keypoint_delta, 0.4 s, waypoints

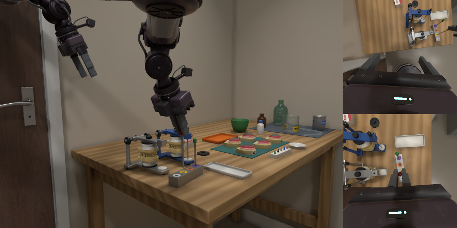R 30 145 732, 30 89 33, 74 0 -67, 10. L -280 -27 876, 34 91 22, 54 0 -84, 110. Camera 299, 0 13 99, 100 1 0

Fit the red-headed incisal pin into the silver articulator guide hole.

R494416507498501495485501511 L500500500500500500500500500
